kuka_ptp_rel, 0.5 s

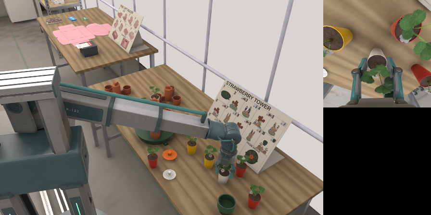R joints 102 76 163 166 0 -76 -65, -111 -748 765, 1 0 -100, -60 -80 0, 48. Torso joints 694. Base. Camera -874 -339 1729, 79 -14 -59, -18 -98 -2

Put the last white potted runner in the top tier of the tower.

PTP_REL {A1 -0.07, A2 4.16, A3 -6.1, A4 -6.1, A5 -0.18, A6 -4.24, A7 5.44}
GRIP(45.5)
